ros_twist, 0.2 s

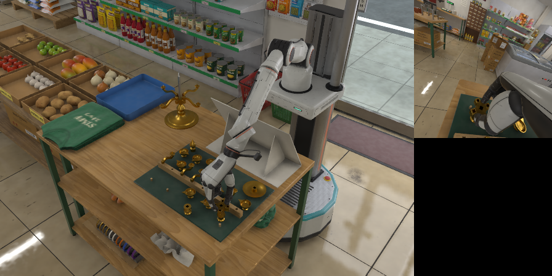R 893 244 907, 9 21 -97, 97 -24 3, 13, tips 21 42 176, 22 91 178, 9 62 93, -13 58 83, -30 57 75. Base. Camera 1680 959 2041, -56 -56 -61, -70 71 -1

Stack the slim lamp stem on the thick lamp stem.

twist: {linear: {x: 0.000, y: 0.000, z: 0.000}, angular: {x: 0.00, y: 0.00, z: 0.00}}
gripper: {position: 0.000}
thumb: {thumb_x: 0.000, thumb_y: 0.000, thumb_z: 0.000}
index: {index_x: 0.000, index_y: 0.000, index_z: 0.000}
middle: {middle_x: 0.001, middle_y: 0.005, middle_z: -0.011}
ring: {ring_x: -0.003, ring_y: 0.008, ring_z: -0.005}
little: {little_x: -0.002, little_y: 0.004, little_z: -0.007}
cmd_vel: {linear: {x: 0.000, y: 0.000}, angular: {z: 0.00}}
